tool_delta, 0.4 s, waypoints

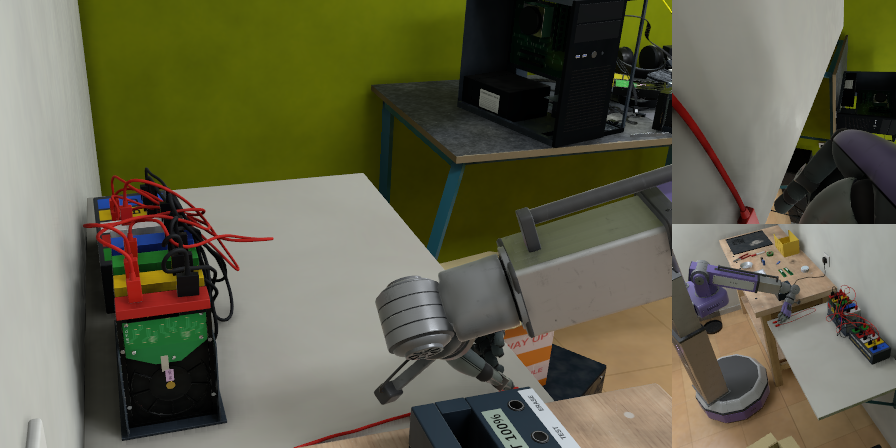R 209 568 773, 73 68 4, -11 5 99, 5, tips 15 31 122, 15 64 123, 7 36 87, -9 32 78, -18 32 70. Base. Camera 604, 1 43 90, 100 -2 0

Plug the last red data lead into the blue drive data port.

R510501522500498499500t500500501i500500500m500500499r500500500l500500501
